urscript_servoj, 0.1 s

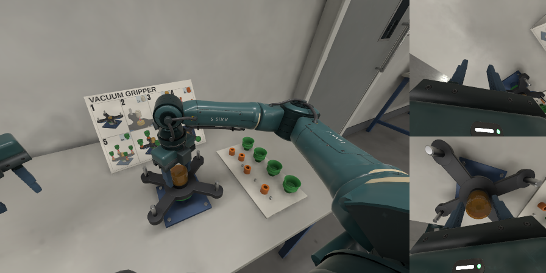R joints 81 32 -79 106 -95 98 46, 423 -96 123, -1 0 -100, 46 -89 0, 63. L joints 100 52 -88 106 -81 98 -96, 440 233 203, 0 0 -100, 50 -87 0, 44. Torso joints 356. Base. Camera 108 -36 498, 73 -33 -60, -42 -91 0
servoj([1.4134, 0.5531, -1.3827, 1.8579, -1.6658, 1.7130, 0.8030]) # right
rq_move(110) # right
servoj([1.7416, 0.9158, -1.5305, 1.8548, -1.4213, 1.7107, -1.6689]) # left
rq_move(152) # left
set_torso([0.356])
set_base([0.000, 0.000, 0.0000])

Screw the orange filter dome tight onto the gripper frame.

servoj([1.4212, 0.5584, -1.3919, 1.8590, -1.6574, 1.7027, 0.3221]) # right
